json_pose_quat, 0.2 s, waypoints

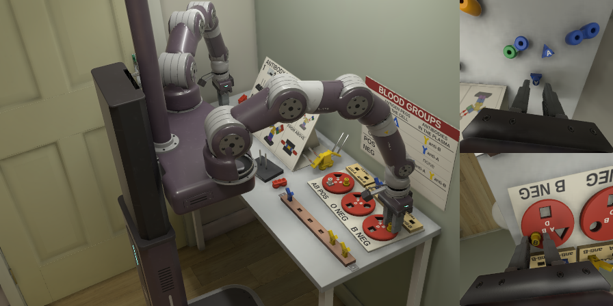R 499 -299 41, 0 0 -100, 2 100 0, 28. L 339 566 56, 1 1 -100, 3 100 1, 28. Base. Camera -316 -1201 1164, 28 76 -58, 91 -40 -8
{"right": {"position": [0.499, -0.299, 0.041], "rotation": [0.001, 0.012, 1.000, -0.002], "gripper": 0.028}, "left": {"position": [0.339, 0.566, 0.056], "rotation": [0.003, 0.016, 1.000, 0.006], "gripper": 0.028}, "base": [0.000, 0.000, 0.000]}

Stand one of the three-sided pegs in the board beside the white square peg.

{"left": {"position": [0.339, 0.565, 0.055]}}
